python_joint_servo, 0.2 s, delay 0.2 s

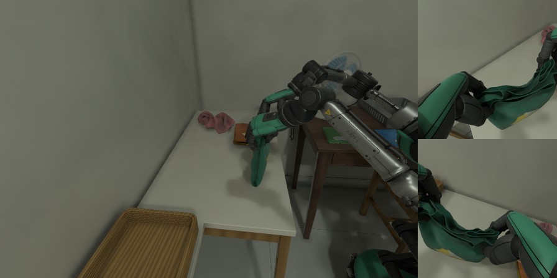R joints 151 46 -101 91 87 -68 64, 673 -156 225, 18 27 -94, 97 -19 13, 4, tips 15 38 124, 21 56 126, 5 58 125, -13 50 122, -28 52 109. L joints 129 18 -71 67 78 -74 43, 703 -23 227, 6 -31 -95, -97 21 -13, 3, tips 16 -41 122, 20 -60 125, 4 -59 124, -12 -56 122, -28 -57 109. Torso joints 68. Base. Camera 732 543 553, 20 -85 -48, -98 -19 -9
right.servo_j([2.636, 0.803, -1.759, 1.592, 1.523, -1.195, 1.116])
right.gripper.move(0.004)
right.move_thumb(0.015, 0.038, 0.124)
right.move_index(0.021, 0.056, 0.126)
right.move_middle(0.005, 0.058, 0.125)
right.move_ring(-0.013, 0.050, 0.122)
right.move_little(-0.028, 0.052, 0.109)
left.servo_j([2.244, 0.311, -1.233, 1.161, 1.367, -1.284, 0.757])
left.gripper.move(0.003)
left.move_thumb(0.016, -0.041, 0.122)
left.move_index(0.020, -0.060, 0.125)
left.move_middle(0.004, -0.059, 0.124)
left.move_ring(-0.012, -0.056, 0.122)
left.move_little(-0.028, -0.057, 0.109)
torso.move(0.068)
base.move(0.000, 0.000, 0.000)

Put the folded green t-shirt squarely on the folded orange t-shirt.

right.servo_j([2.667, 0.679, -1.724, 1.439, 1.551, -1.381, 1.219])
right.gripper.move(0.000)
right.move_thumb(0.018, 0.057, 0.116)
right.move_index(0.020, 0.043, 0.121)
right.move_middle(0.004, 0.052, 0.122)
left.servo_j([2.324, 0.085, -1.150, 0.652, 1.517, -1.370, 0.329])
left.gripper.move(0.000)
left.move_thumb(0.018, -0.055, 0.116)
left.move_index(0.020, -0.049, 0.121)
left.move_middle(0.004, -0.055, 0.123)
left.move_ring(-0.012, -0.055, 0.122)
left.move_little(-0.027, -0.057, 0.109)
